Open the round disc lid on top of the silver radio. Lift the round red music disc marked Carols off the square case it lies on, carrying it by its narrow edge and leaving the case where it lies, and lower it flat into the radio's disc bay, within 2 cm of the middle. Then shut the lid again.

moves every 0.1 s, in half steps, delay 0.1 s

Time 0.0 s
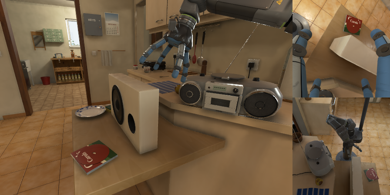C518 R516516378459591491474498597150t500414647i586500647m500586647r414500647e607491328

hold
Ri503500499r497500499
Ri511500495r489500495
Ri517500491r483500491
Ri519500489r481500489
Ri514500491r486500491
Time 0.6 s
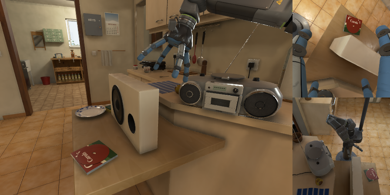C518 R516516378459591491474498597150t500414647i603500638m500586647r397500638e607491328

Ri512500491r488500491
Ri509500493r491500493
hold
Rt500501500i504500497r496500497
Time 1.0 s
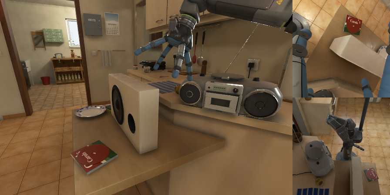C518 R516516378459591491474498597150t500414647i613500630m500586647r387500630e607491328

R511498504503512499500t500506500m500494500
R528494507505532499500t500511500m500489500
R548490514508552498500t500512500m500489500
R560488516510564499500t500510500m500490500
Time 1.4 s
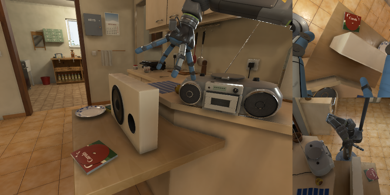C518 R519515379458591498487496599135t500424647i615500629m500576647r385500629e611489324

R563488518512570500500t500507500m500489500
R565488519512572500500t500505500m500489500
R565488519513574498500t500505500m500489500
R565488519513574498500t500506500m500489500e516446410
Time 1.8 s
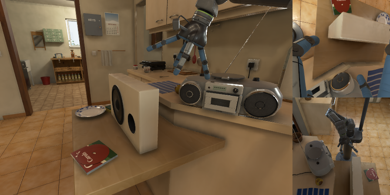C518 R531513384464590523532489594113t500433647i615500629m500562647r385500629e618482311

R565488519513574498500t500507500m500489500e501444410
R565488519513572498500t500508500m500489500
R565488519513572498500t500508500m500489500
R564488521513572498500t500508500m500488498
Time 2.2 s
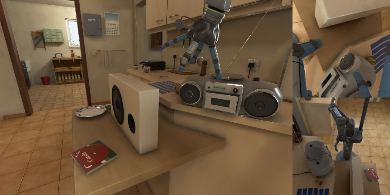C518 R541511387476589540563483575093t500442647i615500629m500551647r385500629e618474297

R564488521511574502500t500507500m500488494
R566488522507574504500t500507500m500488490
R568486523504574509500t500510499m500488487
R569486524503574511500t500512495m500489491
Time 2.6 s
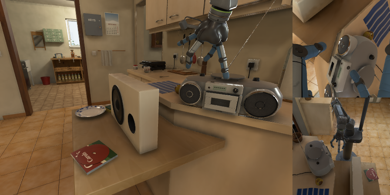C518 R554509391496586551591482538064t500453647i615500629m500533635r385500629e612467288

R571486525504574514500t500512491m500496495
R571486525504574514500t500511489m500496499
R570486527504572514500t500512490
R570484527504572514500t500509497i499500501m500495498r501500501
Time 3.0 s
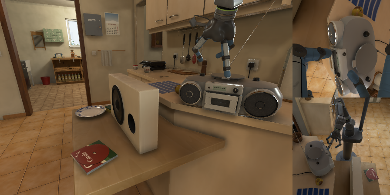C518 R564507395509586551599489502046t500467636i615500629m500529633r385500629e604462284

R568486526504572514500t500507500i497500503m500485493r503500503
R569486524502572513500t500496502i500500499m500499500r500500499
R565486524502566513500t500498498i501500499m500503502r499500499
R557486522503558511500t500500497
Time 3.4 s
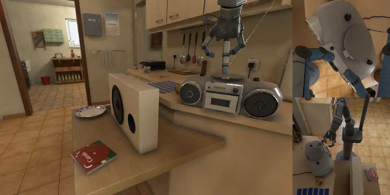C518 R577504400523586545591498459040t500469634i612500631m500525632r388500631e596459286

R540490514503542506500i502500498r498500498
Rt500504498i500500499m500492496r500500499
R508498502500510500500t500499500i502500498m500501500r498500498
Rt500501500i504500496r496500496
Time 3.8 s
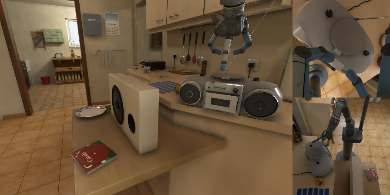C518 R581503401527587542584500446036t500472632i611500633m500524631r389500633e594459288

Ri504500496r496500496
Rt500501500i504500496r496500496
R501504503
R504524505
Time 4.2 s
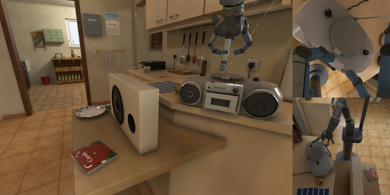C518 R581503401527587542584500446039t500472633i611500632m500528632r389500632e594460289

R510548511e505502503
R514572515e509504508
R517588519
R518594520
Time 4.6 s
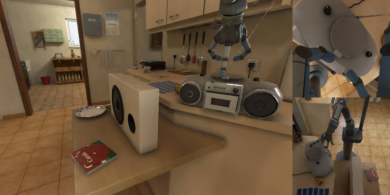C518 R583513403528587542584500446039t500472633i611500632m500528632r389500632e595460290

R517592519
R514580515
R510566511
R508552507e506506510
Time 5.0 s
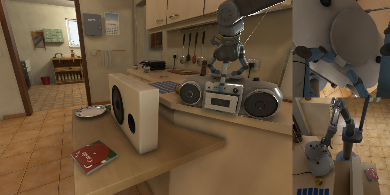C518 R586528406527587542584500446039t500472633i611500632m500528632r389500632e599463294

R504540505
hold
hold
R500504500
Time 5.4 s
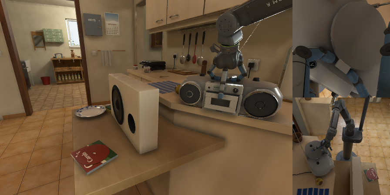C518 R586531407527586542584500446039t500473632i611500632m501528632r389500632e599463295

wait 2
Rt500499501
Rt500503501i504500497m499497501r496500497
Rt500509501m499492501
Rt500511500m499488500
Rt500510500m499488500
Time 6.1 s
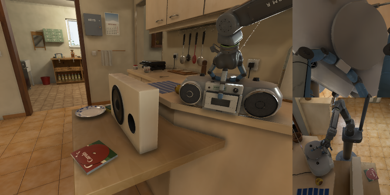C518 R586531407527586542584500446026t500480633i614500630m501522633r386500630e599463295

Rt500498499m499499499
Rt500505494i497500502m499488491r503500502
Rt500512489i494500505m499479482r506500505
Rt500517487i494500505m499474479r506500505
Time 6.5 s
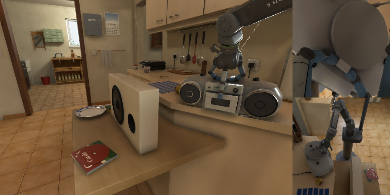C518 R586532407527587542584500446024t500480631i612500631m501520631r388500631e599463295

Rt500516489i494500505m499476481r506500505
Rt500515491i494500505m499477483r506500505
Rt500506501i493500505m500491499r507500505
Rt500507499i493500504m500489496r507500504
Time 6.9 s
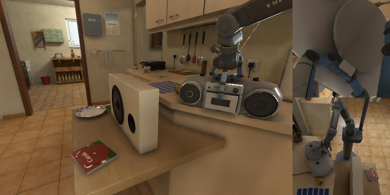C518 R586532407527587542584500446000t500492626i604500638m500504624r396500638e599463295

Rt500494508i510500492m500508510r490500492
Rt500496505i512500491m500504505r488500491
Rt500496505i512500491m500508506r488500491
hold
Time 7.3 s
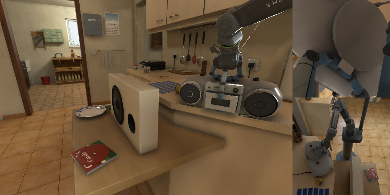C518 R586532407527587542584500446005t500489631i614500630m500510631r386500630e599463295

R500496500t500499502m500503502
R501484503t500499503m500502502
R503466506
R507442511t500500501
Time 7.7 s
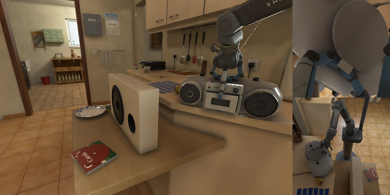C518 R586530407527587542584500446008t500488634i614500629m500512633r386500629e599463295

R511420518503500499500t500500499
R515408525506500497500e494500503
R520402533510500494500e491500508
R527404541511500493500e493504517
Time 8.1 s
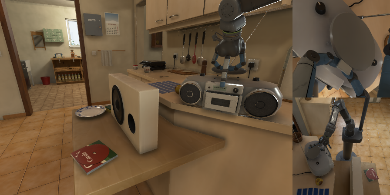C518 R589514411529585545584500446009t500488633i614500629m500512633r386500629e599463296

R534408550512500491500
R537416559512500491500
R543424565512500491500
R545436570512500491500
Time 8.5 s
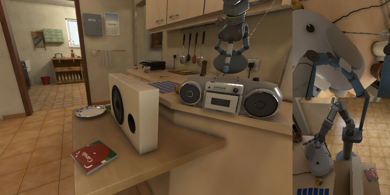C518 R594501419532581550584500446009t500488633i614500629m500512633r386500629e599466301

R546448568511500493500
R541462565510500494500
R537474556510500494500
R530482548
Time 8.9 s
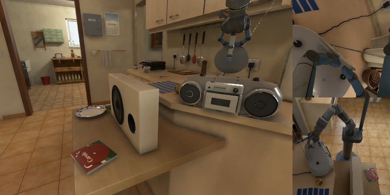C518 R601494430535577554584500446009t500488633i615500629m500512633r386500629e600471311

R524488535506500497500
hold
R501498503e493494496
R488498481
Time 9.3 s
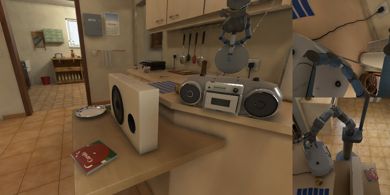C518 R604493435536575556584500446009t500488633i615500629m500512633r386500629e599473314

R476498463
R466500448
R466502448
R477502464
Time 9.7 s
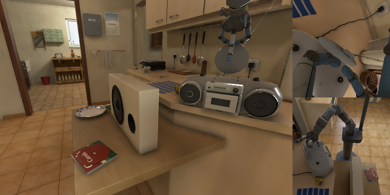C518 R600492428536574556584500446009t500488633i615500629m500512633r386500629e599468306

hold
R497500494
hold
hold
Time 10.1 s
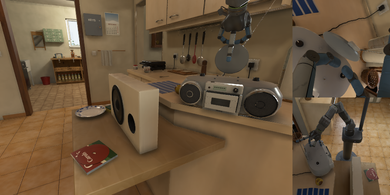C518 R598492425536574556584500446009t500488633i615500629m500512633r386500629e598467304

Rt500501504i505500495m500493500r495500495
Rt500510504i497500503m500513507r503500503
Rt500516496i485500512m500515507r515500511
Rt500521483i486500512m500515507r514500512
Rt500521481i489500508m500516506r513500509
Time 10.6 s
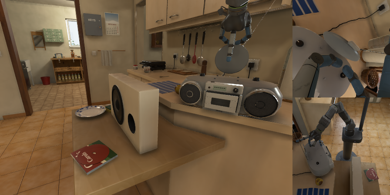C518 R598492425536575556584500446006t500499633i609500634m500522639r392500635e598467304

Rt500518480i496500502m500516505r510500506
Rt500515483i501500499m500516504r507500504
Rt500513484i505500497m500515503r507500503
Rr506500502
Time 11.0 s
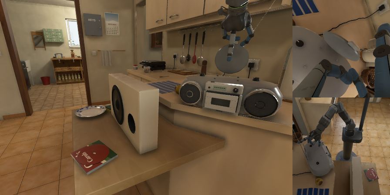C518 R598492425536575556584500446001t500524607i599500641m500541645r404500642e598467304

Rr506500502
Ri502500498r506500502
Rr507500502
Ri501500499r507500502
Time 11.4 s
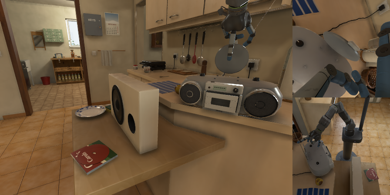C518 R598492425536575556584500446002t500528601i600500641m500546646r412500645e598467304

Ri504500497r506500501
R493496492499496502500r506500501
R480490475496490507500r506500501
R463480448494478515500r506500501
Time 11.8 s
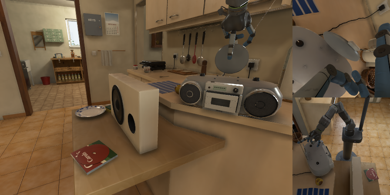C518 R597492424534575556585501447002t500528601i600500641m500546646r420500646e599466303

R445470424489466523500r506500500e512476428
R427464402487456530500e521478417
R411466390484448535500e534488422
R395470386481444540500e566512446
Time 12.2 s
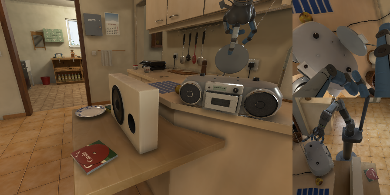C518 R588488413515581557592509463002t500528601i600500641m500546646r426500647e602463290

R386478385480440542500e597542480
R380484388484444528500e589544494
R374494390493450505500
R366504396501456482500
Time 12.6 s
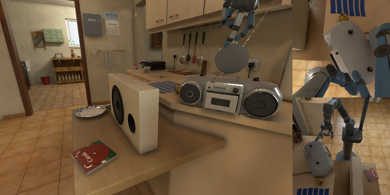C518 R566484392481586547597525495002t500528601i600500641m500546646r426500646e614468286

R362516403506460469500
R357528412509462464500
R355536420510464462500
R353544426509464464500
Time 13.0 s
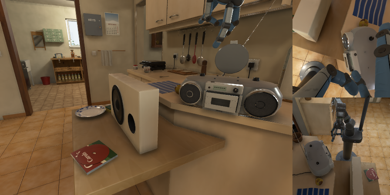C518 R543488377487587548598506517002t500528601i600500641m500546646r426500646e610464283

R351548430509466464500
R353550431509466464500
R353550431509466464500
R352550432511464465500
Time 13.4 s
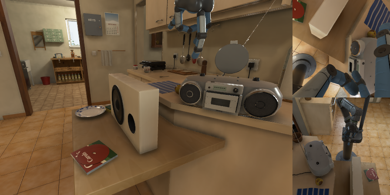C518 R522495367494586550593487533002t500528601i600500641m500546646r426500646e596459282

R351552434511464465500
R352556437511464465500
R353562442509464464500
R355570450510462462500
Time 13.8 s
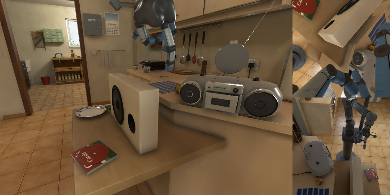C518 R498503357501583555580466549002t500528601i600500641m500546646r426500646e574455277

R355578462510460462500
R358586473507460467500
R363594485501458475500
R369604498495458481500e378542498
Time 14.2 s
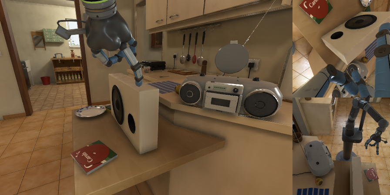C518 R472518350505580560556448564002t500528601i600500641m500546646r426500646e548459267

R376612511491458483500e398544533
R382618524490458485500e411546562
R390622533489458487500e419550580
R395624541489458487500e428558592
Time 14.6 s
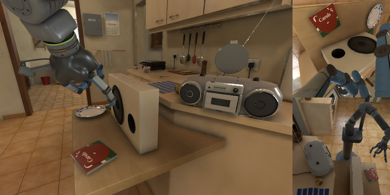C518 R452537353500582557534447577002t500528601i600500641m500546646r426500646e531467274

R399624543488458488500e432568604
R407622545488460488500e441576609
R417616547490462489500e451580608
R434606545492470493500e460578592
